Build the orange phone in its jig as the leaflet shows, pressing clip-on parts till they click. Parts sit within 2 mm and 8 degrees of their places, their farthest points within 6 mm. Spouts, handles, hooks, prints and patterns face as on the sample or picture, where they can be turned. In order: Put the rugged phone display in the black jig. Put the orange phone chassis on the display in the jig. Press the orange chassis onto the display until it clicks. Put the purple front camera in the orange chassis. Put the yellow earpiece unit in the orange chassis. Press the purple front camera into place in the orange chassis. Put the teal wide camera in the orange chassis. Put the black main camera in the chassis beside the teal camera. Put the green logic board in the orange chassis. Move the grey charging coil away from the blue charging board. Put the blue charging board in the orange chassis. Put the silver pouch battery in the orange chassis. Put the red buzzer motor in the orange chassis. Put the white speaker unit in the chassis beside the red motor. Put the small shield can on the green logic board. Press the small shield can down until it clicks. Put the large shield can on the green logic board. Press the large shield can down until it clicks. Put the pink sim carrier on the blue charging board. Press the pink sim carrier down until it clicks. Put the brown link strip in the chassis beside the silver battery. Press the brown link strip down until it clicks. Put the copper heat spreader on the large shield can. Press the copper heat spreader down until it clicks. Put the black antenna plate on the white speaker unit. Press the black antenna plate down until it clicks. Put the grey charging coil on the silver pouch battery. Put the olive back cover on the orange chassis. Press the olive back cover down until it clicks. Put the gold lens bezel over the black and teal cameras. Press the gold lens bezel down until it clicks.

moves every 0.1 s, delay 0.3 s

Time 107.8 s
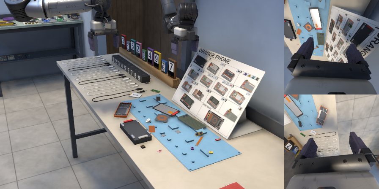C524 R463582556500600500411500455094e382539562 L551595581500600500589500545094e546576658

hold
B503500500
B509500500
B519499500
B529499499
B538499499
B546499499
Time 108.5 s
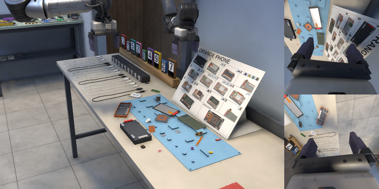C524 R464583553500600500411500455094e383539558 L553595578500600500589500545094e547576654

B554499499
B560499499
B564499499
B567499499
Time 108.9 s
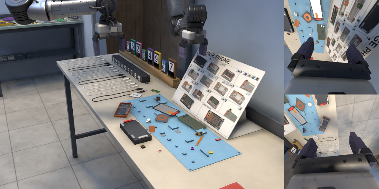C524 R472583536500600500411500455094e391539542 L560595561500600500589500545094e555576637

B570498499
B571498499
B569499499
B567499499
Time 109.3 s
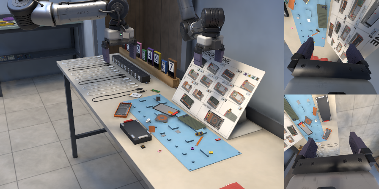C524 R484583510500600500410500456094e403539516 L572595534500600500590500544094e567576611

B565499499
B561499499
B554499499
B547499499
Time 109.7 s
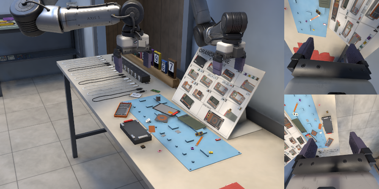C524 R496582484500600500410500456094e415539490 L585595508500600500590500544094e580576584

B539500499
B531500499
B521499500
B512500500
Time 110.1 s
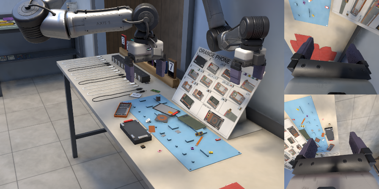C524 R506582463500600500410500456094e424539472 L594594487500600500590500544094e589576565

hold
hold
B501499500
B503500500
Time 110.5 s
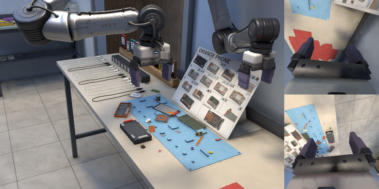C524 R508582459500600500410500456094e426539466 L596595483500600500590500544094e591576560

B505500500
B505500500
B506500500
B507500500
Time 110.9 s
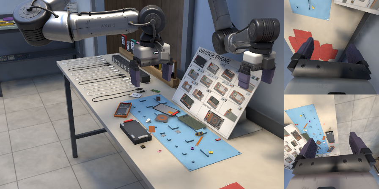C524 R508583458500600500410500456094e426539465 L597595482500600500590500544094e592576559

B508500500
B509500500
B509500500
B510500500
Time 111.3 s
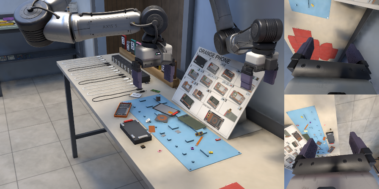C524 R509582456500600500410500456094e428539463 L597595479500600500590500544094e593576556

B510500500
B510500499
B510500499
B511500500
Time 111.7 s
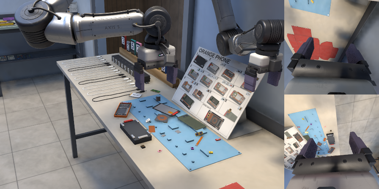C524 R511582452500600500410500456094e429539459 L599595476500600500590500544094e595576553

B511499500
B511499500
B511500500
B511501500
